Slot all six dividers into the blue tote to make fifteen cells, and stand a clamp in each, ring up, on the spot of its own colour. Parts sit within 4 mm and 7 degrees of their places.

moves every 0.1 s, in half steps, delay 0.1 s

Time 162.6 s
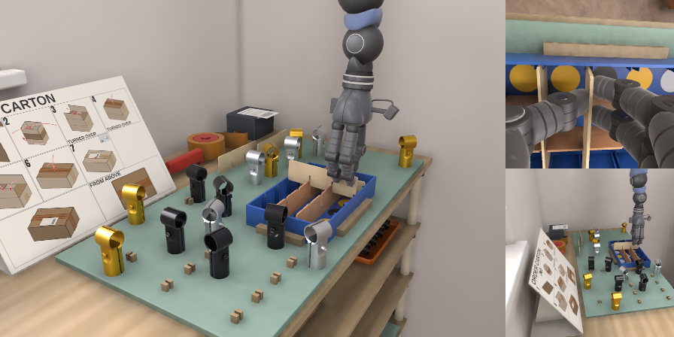C522 R546594471492599491444488418000t500490676i515509678m485509677e550399490

R502512500
R502510502
R502510502
R502510500e488520501
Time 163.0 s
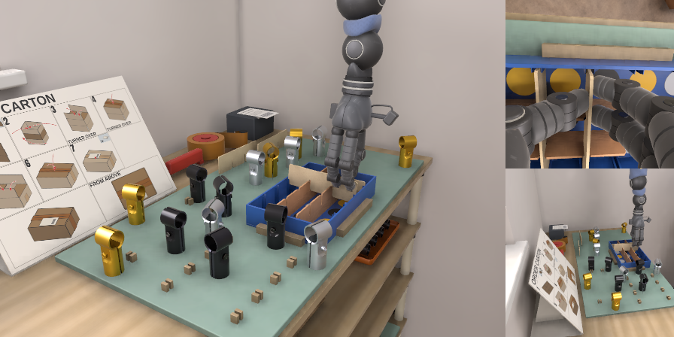C522 R546597471492599491444488418000t500490676i515509678m485509677e549402491

R502512500i500480490m500482492
R502512500
R502512500
R502498500500500500500
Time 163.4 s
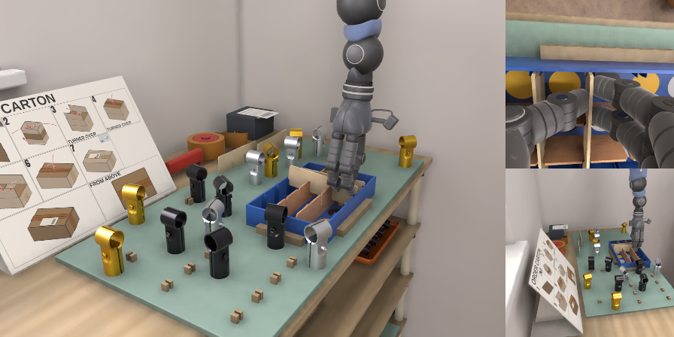C522 R546599471492599491444488418000t500490676i515509678m485509677e548404491

hold
hold
R502498500
hold
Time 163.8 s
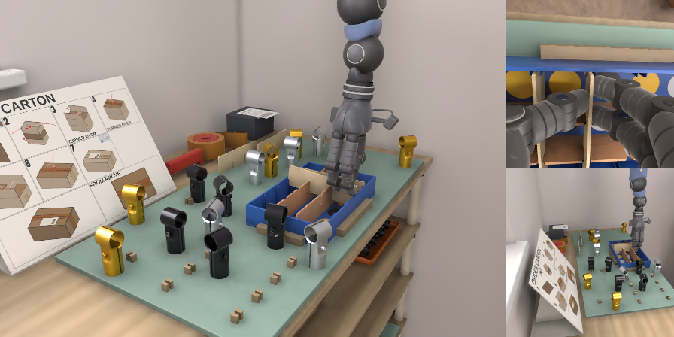C522 R546598471492599492444488418000t500490676i515509678m485509677e548403491

hold
Rt500519491i500484493m500485494
Rt500507497i500494498m500494498
R502498500498500498500t500499500i500501500m500501500
Rt500498500i500502500m500502500
Rt500497500i500503500m500503500
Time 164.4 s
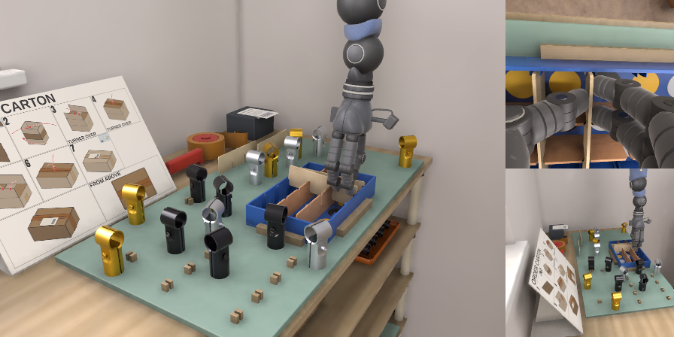C522 R546598471492599491444488418000t500488676i515511678m485511677e548403491

R502498500t500497500i500504500m500504500
Rt500494500i500506500m500506500
hold
hold
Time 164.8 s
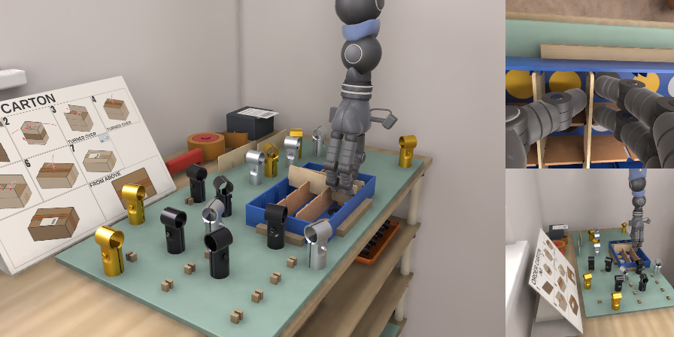C522 R546598471493599491444488418010t500483676i515516678m485516677e548403491

Rm500501501
hold
R502486500t500499501
R502472500502500500500
R502462500t500499500
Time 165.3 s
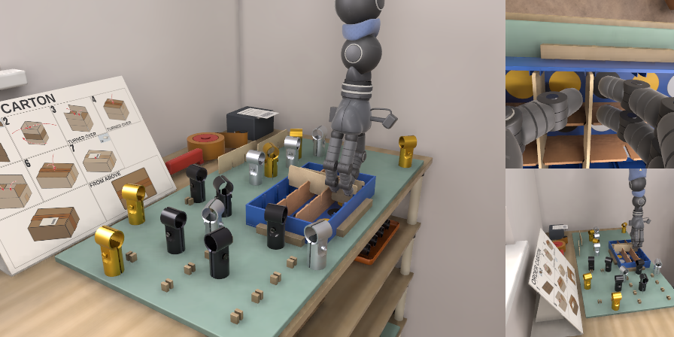C522 R546597471493599491444488418014t500481677i515518678m485518678e549400490

R500460502502500498500
R487466517504500496500
R473476530506500495500
R462488543506500495500
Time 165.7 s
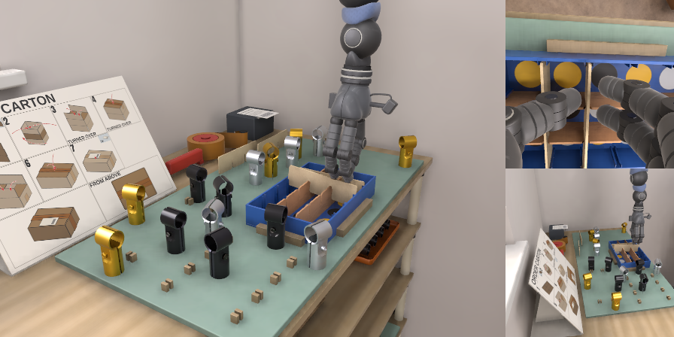C522 R544590473494600494444492418015t500480676i515518678m485518678e551393487

R458496549506500495500
R464500543506498495500
R475502530506498497500
R489502515504500496500
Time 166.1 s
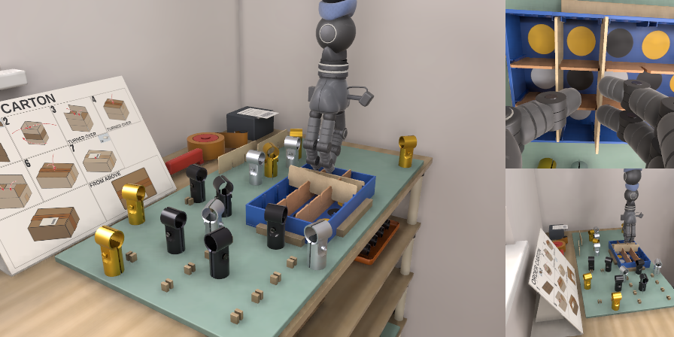C522 R536590482499600498444498417015t500480676i515518678m485518678e550394485

R496500506
R502500502502500500500
hold
hold
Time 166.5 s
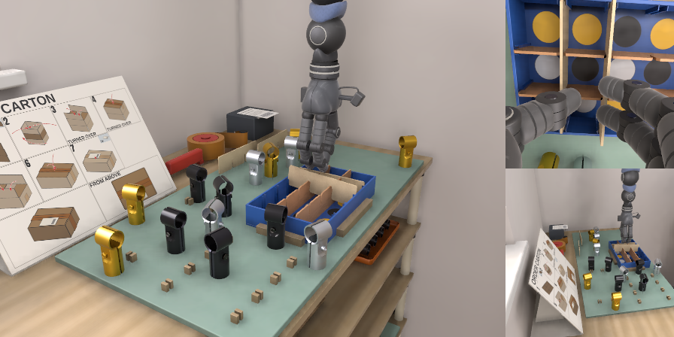C522 R535590484500600500444500417015t500480676i515518678m485518678e549394485

hold
R502500500
R502504500
R504508498
R504508498
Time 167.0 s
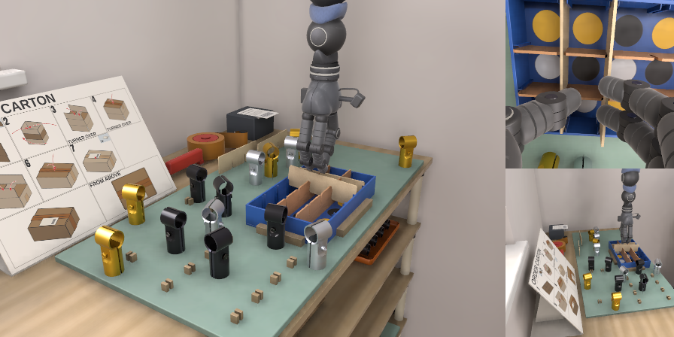C522 R534591484500600500444500417015t500480676i515518678m485518678e549395486

R502508500
R502508502
R502510500m500501500
R502512500m500502500
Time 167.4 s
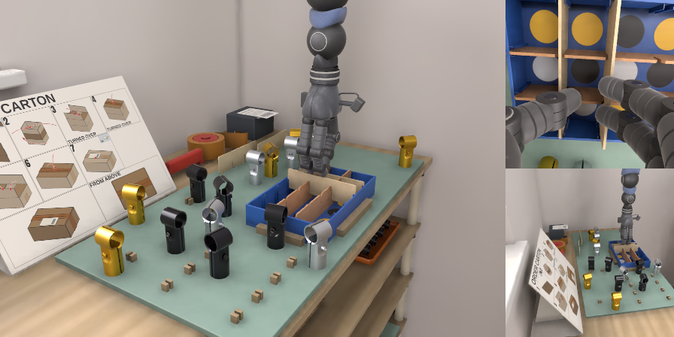C522 R535593484500600500444500417014t500480676i515517678m485517678e548398486

R502512500e486522501
R504510500i500501500
R504508500
R504508500
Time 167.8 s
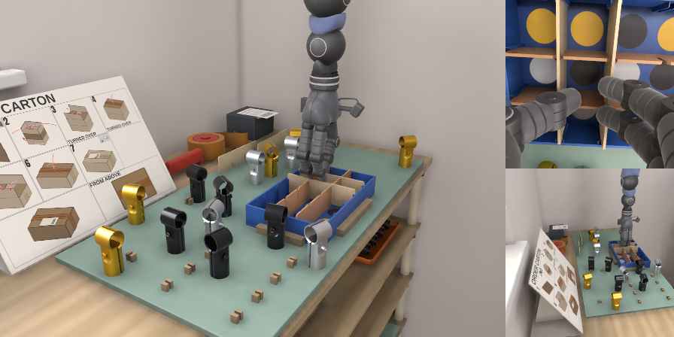C522 R535596484500600500444500417015t500480676i515517678m485518678e546400487

R504506500m500500501
Rm500500501
Ri500502501
hold
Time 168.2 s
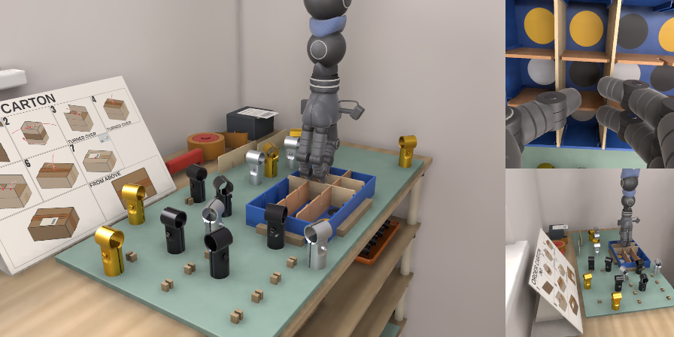C522 R534597484499600500444499417014t500480676i515517677m485517677e546401487

R504502500i500503501
R504492500
R504482500m500501501
R504482500
Ri500499500
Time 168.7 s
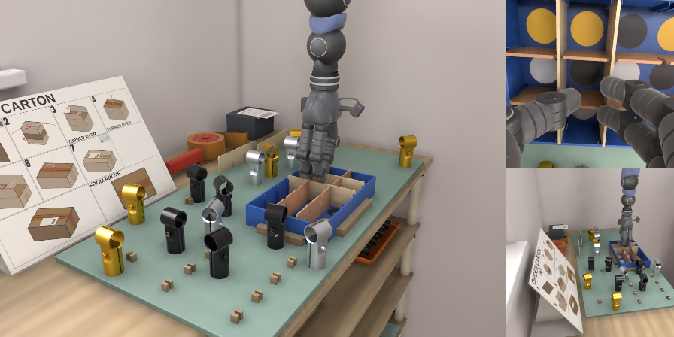C522 R534595484499600500444500417016t500480676i515519678m485518678e547398486

hold
hold
R487486511500488500500
R470474526500476500500t500498500i500502500m500502500
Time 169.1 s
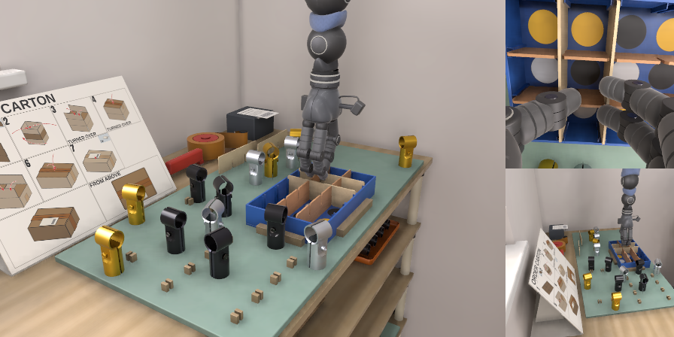C522 R534594484500600500447500415016t500480676i515518678m485518678e547398486

R450468542498460500500
R437472553496448500500
R425478560496438502500e485508487
R420482564496436502500e479518486
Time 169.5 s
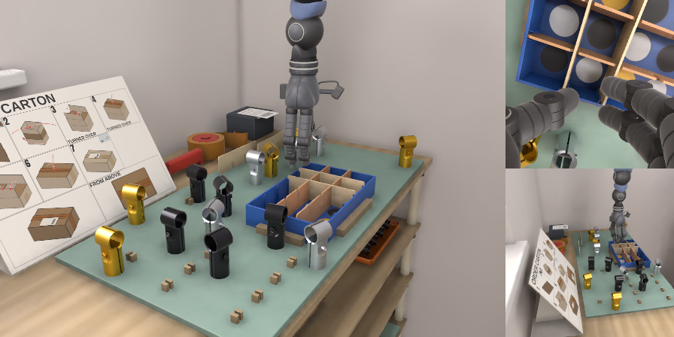C522 R521588495500600498480498402019t500478676i515520678m485520678e547395482

R418484565496434500500e475526490
R420484566496434500500e473532492
R418486565496434502500e470540494
R420490566496434502500e468548495
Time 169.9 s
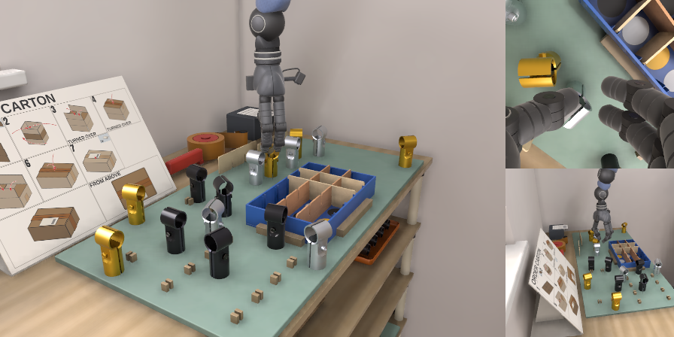C522 R503586508502600495527495404019t500478676i515520678m485520678e542399479

R420494566496434500500
R422500564498436498500
R427510558498442500500
R438520549498450500500
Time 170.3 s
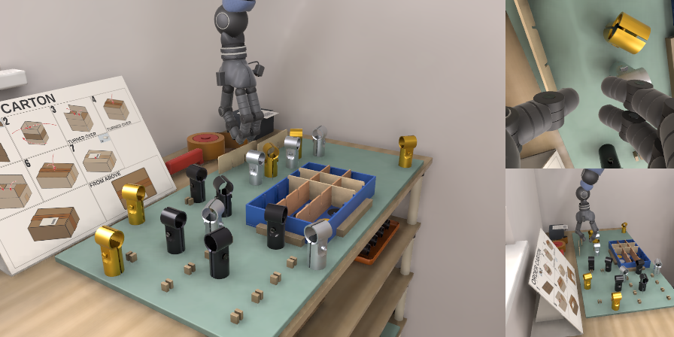C522 R486587522506600494567491427019t500478676i515520678m485520678e536410478

R459526535498464500500
R478526520500480502500
R495520508
R502508502502498502500
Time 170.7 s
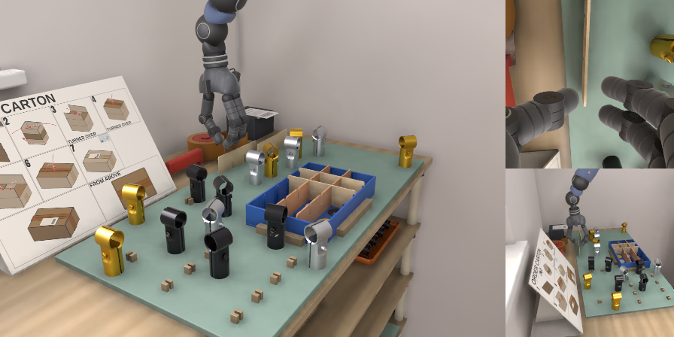C522 R479592527508600494579491440019t500478676i515520678m485520678e532419480

hold
hold
hold
R502520500i500499500m500499500
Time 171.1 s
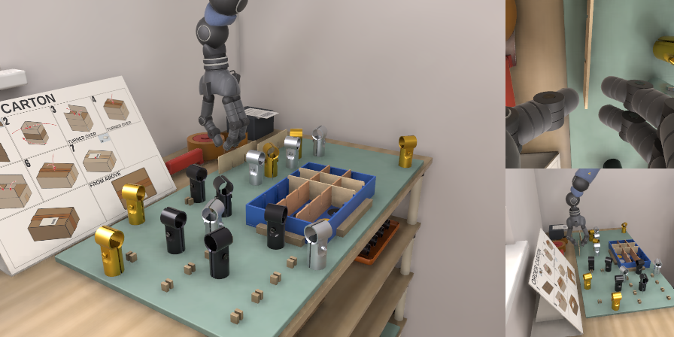C522 R480593527507600495580491440019t500478676i515520678m485520678e532419480

R502538498t500504499i500496499m500496499
R504542498t500503500i500496500m500496500
R502528500t500504500i500495500m500495500e491544511
R504518500t500503500i500496500m500495500
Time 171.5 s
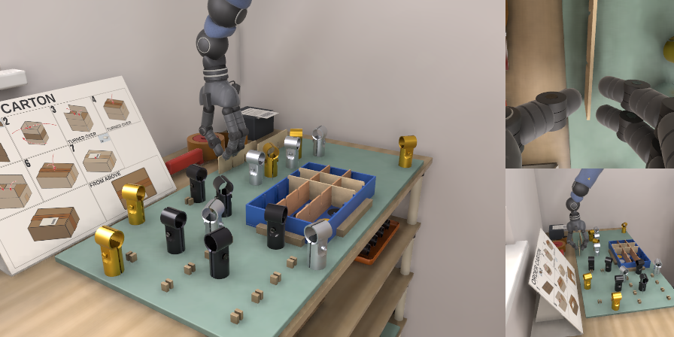C522 R479601527507600495579491440012t500481676i515516678m485516678e531426482

R504506500t500504500i500495500m500495500
Rt500504500i500495500m500495500
Rt500504501i500495500m500495500
Rt500504501i500495500m500495500
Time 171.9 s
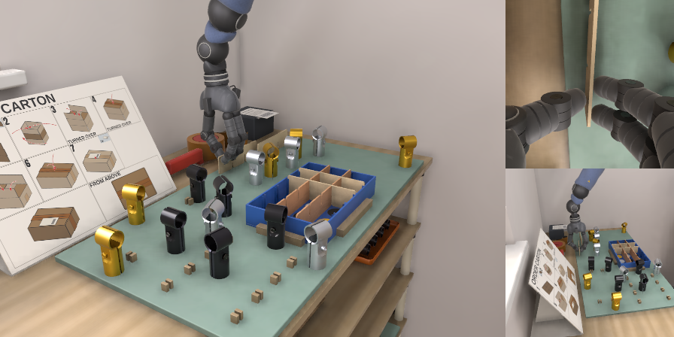C522 R480602527507600495579491440002t500486676i515511678m485511678e531427482

Rt500505500i500496500
Rt500508496i500494497m500493497
Rt500517491i500487493m500486493
R504494500t500524486i500481490m500480490
R504472498500500502500
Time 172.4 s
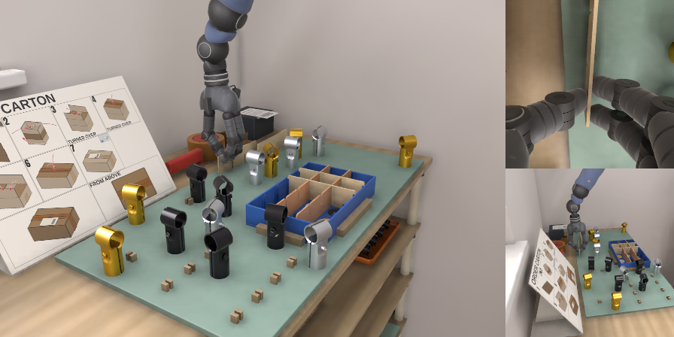C522 R479602527507600495579491440000t500489676i515509678m485508678e531426482

R506444497500502502500t500524487i500481491m500480490
R509414489500508500500
R518398479500516500500
R527398464500528500500
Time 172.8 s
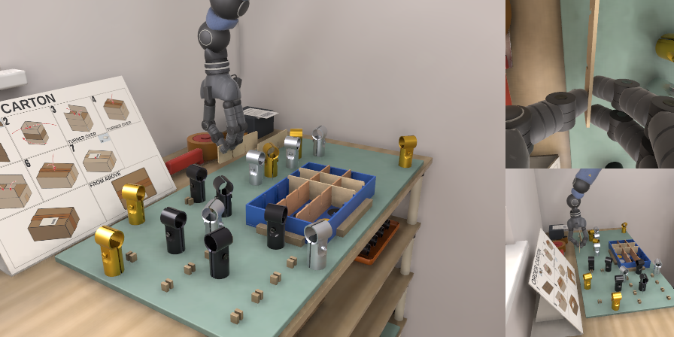C522 R480590525506600495577492437000t500489676i515508677m485508678e534412478

R538414451500542500500e531428489
R545440440498554498500e532440497
R552464430498560498500
R556488424498564498500
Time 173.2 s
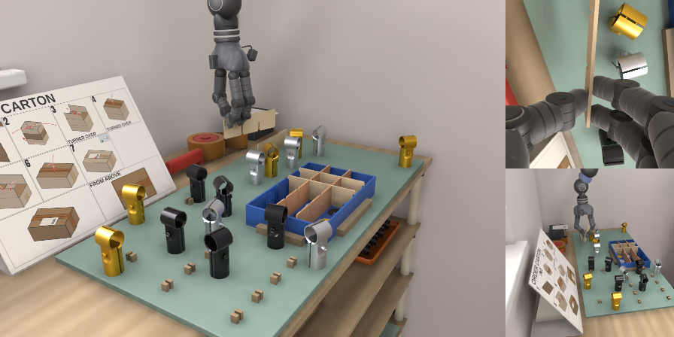C522 R488574514504600493553492416000t500489676i515508677m485508678e542395475

R559504421498566498500
R559514421498566500500
R559520421500566500500e518500526
R559524419500566500500e512508525
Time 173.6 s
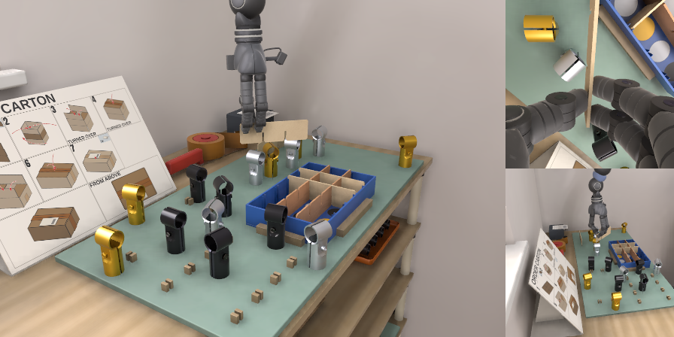C522 R500576498500600491508491401000t500489676i515508677m485508678e549390480

R557526420500566500500e510514527
R556530424498564500500e505522531
R552532430498560500500
R541528445498546500500
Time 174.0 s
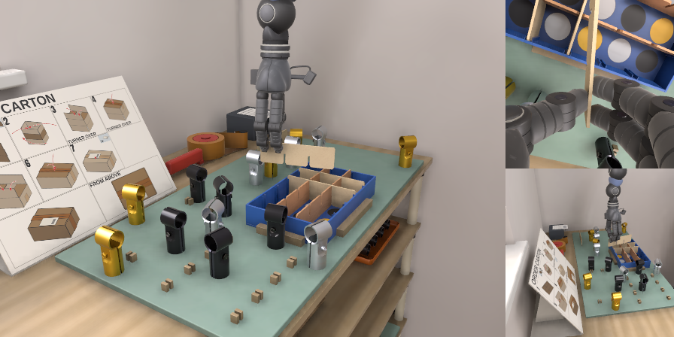C522 R511582482496600492462491408000t500489676i515508677m485508678e552391485

R527524466500530498500
R513514483500514498500
R509508493500506500500
hold
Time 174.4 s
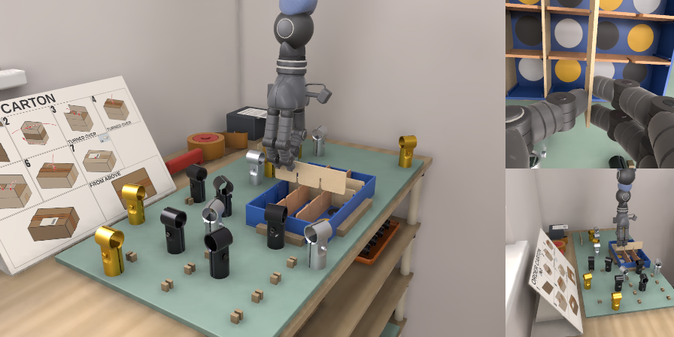C522 R515587475495600493444491417000t500489676i515508677m485508678e551395488

hold
hold
R502498500
hold
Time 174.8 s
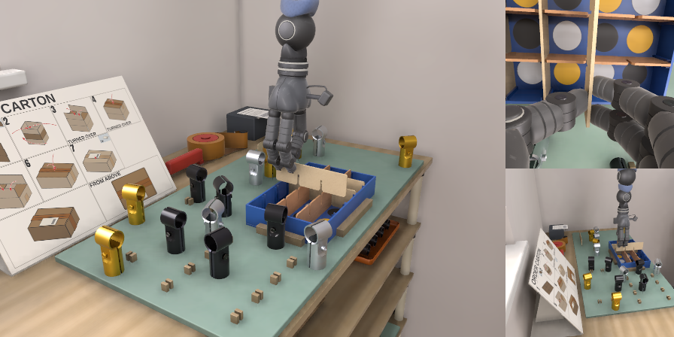C522 R516588475495600493444491418000t500489676i515508677m485508678e551395488

R502502500498498500500
R502506500
R504510500498498500500
R504510500
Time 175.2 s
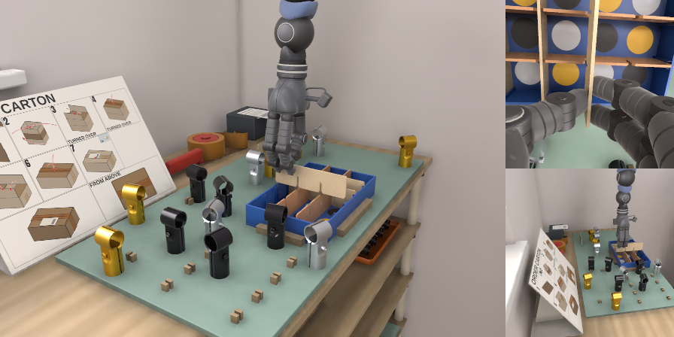C522 R515589475495600491445490417000t500489676i515508677m485508678e550397489

R504508500500498502500
R504508500
R504508500
R502508500
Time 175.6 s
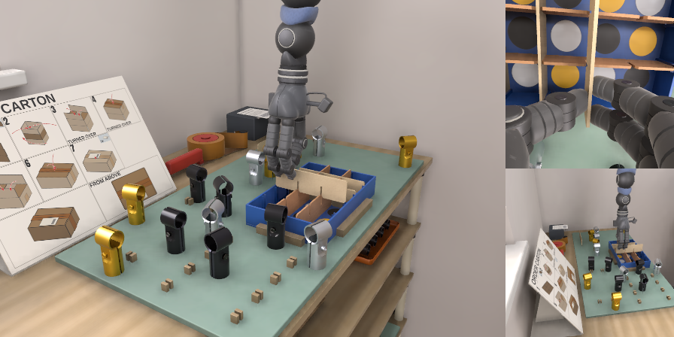C522 R516592475495599491446490417000t500489676i515508677m485508678e549399489

R502510500
R502512500500500500500
R502512500
R502510500
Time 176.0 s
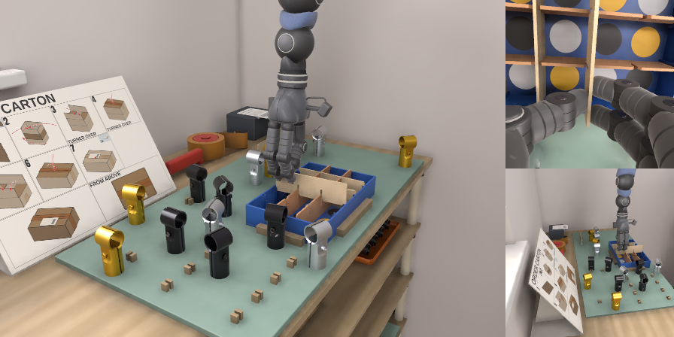C522 R515594475495599491446490417000t500489676i515508677m485508678e548401490

R504510500
R504510500
R504510498
R504512498
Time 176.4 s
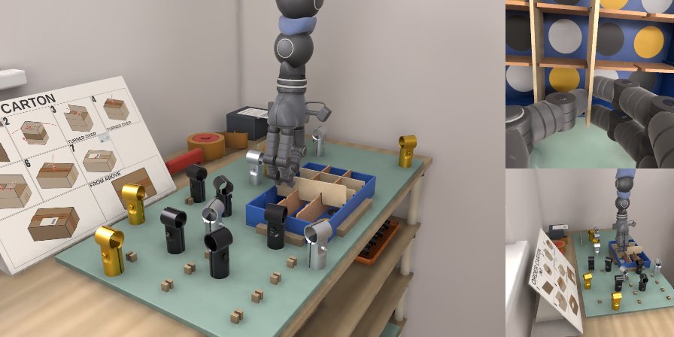C522 R515596475495599491446490417000t500489676i515508677m485508678e548403491

R504512498
R502496500500500500500
R504494500
hold
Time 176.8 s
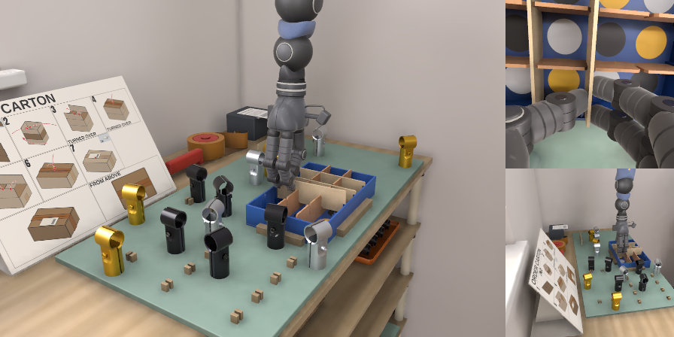C522 R515597475496599491446490417000t500489676i515508677m485508678e547404491

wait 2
R502496500
Rt500522489i500482492
Rt500511495i500491496m500490496
R504496498t500499500i500499500m500500501
Rt500499500i500501500m500502500
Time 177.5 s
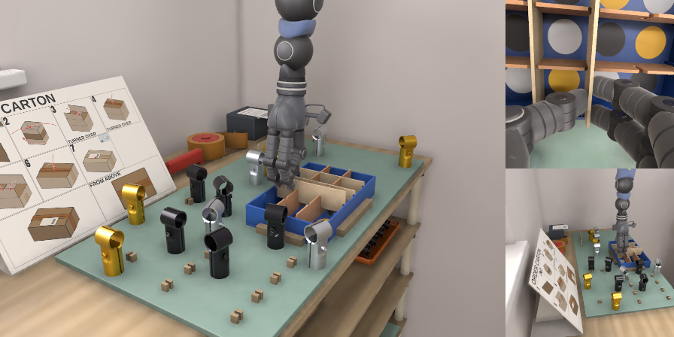C522 R515597475495599491446490417000t500488676i515509678m485508678e547404491

R504496500t500498500i500503500m500503500
Rt500497499i500504499m500504499
Rt500494500i500507500m500508500
hold
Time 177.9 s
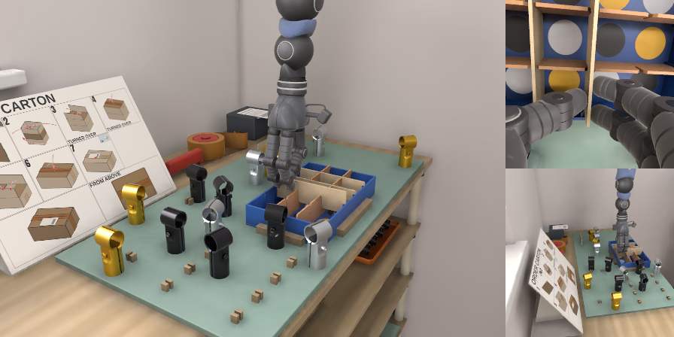C522 R516597475495599491446490417005t500485676i515512677m485512678e547404491

hold
Ri500502500
hold
R502488500
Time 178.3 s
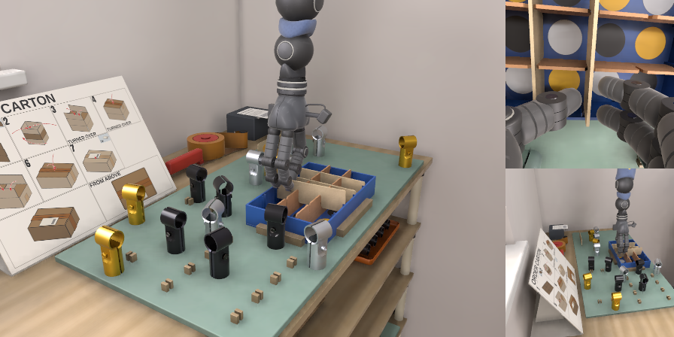C522 R516597475496599491446490417015t500481676i515517678m485518678e547404491

R502474500
R504464498502500500500
R508462499
R518466496504500498500
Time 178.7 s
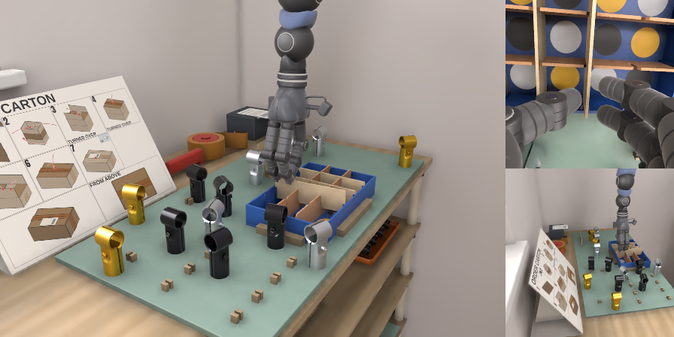C522 R516591474496600492446491417015t500481676i515518678m485518678e550398489

R537474489506500497500
R556484483506502497500
R564492479506502497500
R558498481506500497500
